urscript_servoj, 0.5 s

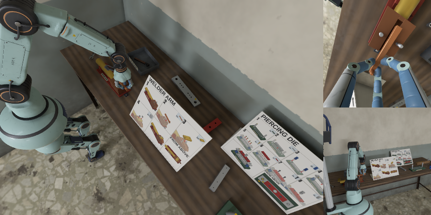R joints 21 20 106 4 46 -27, 424 -162 102, -1 1 -100, 100 5 -1, 15, tips 0 -13 149, 14 9 147, -13 10 147. Torso joints 262. Base. Camera 213 -737 930, 32 36 -88, 81 -59 6
servoj([0.3603, 0.3500, 1.8567, 0.0779, 0.8050, -0.4626])
rq_move(228)
set_thumb([0.000, -0.013, 0.149])
set_index([0.014, 0.009, 0.147])
set_middle([-0.013, 0.010, 0.147])
set_torso([0.262])
set_base([0.000, 0.000, 0.0000])

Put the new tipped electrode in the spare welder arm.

servoj([0.3579, 0.3789, 1.8695, 0.0812, 0.7625, -0.4677])
rq_move(254)
set_thumb([0.000, 0.005, 0.140])
set_index([0.012, -0.003, 0.143])
set_middle([-0.010, -0.003, 0.143])
set_base([0.000, 0.000, 0.0003])
